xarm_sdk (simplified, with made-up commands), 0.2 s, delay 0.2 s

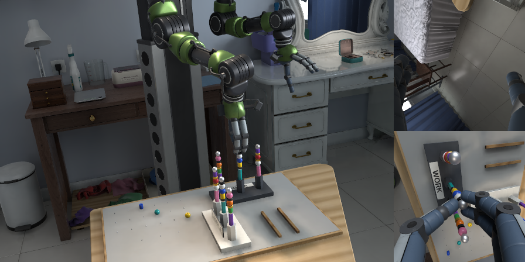R 603 -242 171, 22 -9 -97, 90 -37 24, 1, tips 0 -9 145, 12 10 146, -12 9 147. L 438 224 246, 66 0 -76, -75 6 -65, 126, tips 0 75 145, 12 -74 147, -12 -74 147. Base. Camera 1452 -957 670, -77 52 -37, 59 81 -9
right.set_servo_cartesian([603.0, -242.0, 170.7, 166.3, 0.0, 67.8])
right.set_gripper_position(9)
right.move_thumb(0.0, -8.8, 145.4)
right.move_index(11.5, 10.5, 146.3)
right.move_middle(-11.5, 8.7, 146.6)
left.set_servo_cartesian([437.9, 224.2, 246.1, -139.1, 1.9, -92.6])
left.set_gripper_position(850)
left.move_thumb(0.0, 75.2, 145.4)
left.move_index(11.5, -74.1, 146.5)
left.move_middle(-11.5, -74.1, 146.5)
base.move(0.0, 0.0, 0.0)

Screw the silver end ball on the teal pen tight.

right.set_servo_cartesian([603.9, -240.5, 170.7, 166.8, 0.0, 5.9])
right.set_gripper_position(0)
right.move_thumb(0.0, -4.1, 142.7)
right.move_index(11.5, 5.8, 144.3)
right.move_middle(-11.5, 4.2, 144.7)
left.set_servo_cartesian([437.9, 224.4, 246.0, -139.2, 1.9, -92.6])
